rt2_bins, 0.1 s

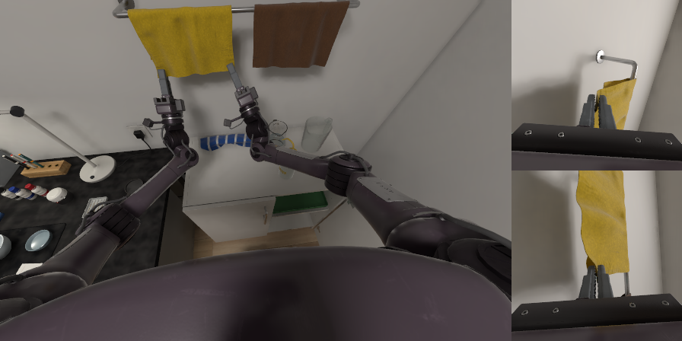R 695 6 757, 61 34 72, -76 0 64, 3. L 706 222 747, 64 0 77, -77 0 64, 6. Base. Camera 127 -7 1039, 53 -6 -84, -11 -99 0

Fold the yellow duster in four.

0 128 128 128 128 128 128 254 128 128 128 128 128 128 248 128 128 128
